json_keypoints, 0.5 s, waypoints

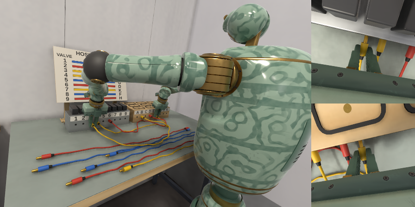R 591 -99 46, 27 -1 -96, 0 -100 1, 15. L 590 353 46, 27 -1 -96, 0 -100 0, 15. Base. Camera -158 632 378, 71 -67 -23, -65 -74 15
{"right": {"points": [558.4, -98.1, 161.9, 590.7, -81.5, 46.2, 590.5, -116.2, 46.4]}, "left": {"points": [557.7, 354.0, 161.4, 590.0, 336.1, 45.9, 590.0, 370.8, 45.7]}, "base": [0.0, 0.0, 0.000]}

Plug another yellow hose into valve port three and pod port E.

{"right": {"points": [571.2, -98.5, 161.2, 603.5, -89.3, 45.5, 603.4, -109.3, 45.6]}, "left": {"points": [570.5, 354.0, 161.4, 602.8, 343.5, 45.9, 602.8, 363.5, 45.8]}, "base": [-0.2, 0.0, 0.000]}
